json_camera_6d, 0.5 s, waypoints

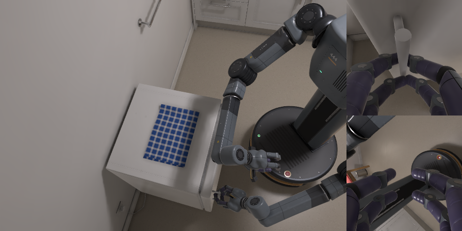R 453 222 1244, 80 23 56, -60 28 75, 26, tips 22 -23 176, 22 22 175, -22 23 176, -22 -23 176. L 251 428 1465, -51 5 86, 45 -84 31, 0, tips 23 1 173, 22 -10 178, -22 -2 173, -22 10 177. Camera 1741, -13 -41 -90
{"right": {"position": [0.453, 0.222, 1.244], "rotation": [-0.019, 0.931, -0.365, -0.603, 0.280, 0.746], "gripper": 0.026, "thumb": [0.022, -0.023, 0.176], "index": [0.022, 0.022, 0.175], "middle": [-0.022, 0.023, 0.176], "ring": [-0.022, -0.023, 0.176]}, "left": {"position": [0.251, 0.428, 1.465], "rotation": [-0.733, -0.546, -0.406, 0.449, -0.836, 0.314], "gripper": 0.000, "thumb": [0.023, 0.001, 0.173], "index": [0.022, -0.010, 0.178], "middle": [-0.022, -0.002, 0.173], "ring": [-0.022, 0.010, 0.177]}}

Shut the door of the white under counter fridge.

{"right": {"position": [0.451, 0.222, 1.246], "rotation": [-0.021, 0.931, -0.365, -0.603, 0.279, 0.748], "gripper": 0.026, "thumb": [0.022, -0.023, 0.176], "index": [0.022, 0.022, 0.175], "middle": [-0.022, 0.023, 0.176], "ring": [-0.022, -0.022, 0.176]}, "left": {"position": [0.251, 0.430, 1.463], "rotation": [-0.732, -0.545, -0.409, 0.445, -0.837, 0.318], "gripper": 0.000, "thumb": [0.022, -0.010, 0.166], "index": [0.022, 0.020, 0.159], "middle": [-0.022, 0.019, 0.160], "ring": [-0.022, -0.020, 0.159]}}
